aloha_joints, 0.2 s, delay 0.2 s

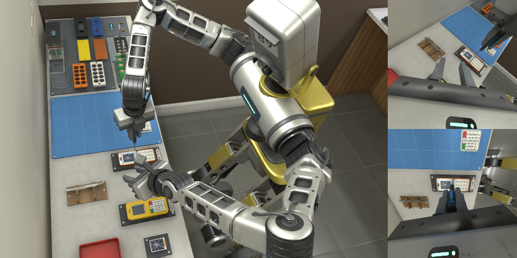R joints 111 33 -111 106 -75 76 -31, 417 -110 113, 0 1 -100, -99 -16 0, 16. L joints 121 41 -132 118 -92 12 -163, 461 43 139, 37 -67 -64, -88 -48 0, 34. Torso joints 349. Base. Camera 572 534 1006, -30 -54 -78, -93 34 12
[2.103, 0.714, -2.306, 2.053, -1.612, 0.216, -2.848, 0.31, 1.929, 0.568, -1.931, 1.851, -1.316, 1.333, -0.536, 0.14, 0.349, 0.000, 0.000, 0.000]

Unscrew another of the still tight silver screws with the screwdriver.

[2.104, 0.714, -2.307, 2.054, -1.613, 0.216, -2.847, 0.31, 1.994, 0.545, -2.009, 1.846, -1.266, 1.278, 0.388, 0.00, 0.349, 0.000, 0.000, 0.000]
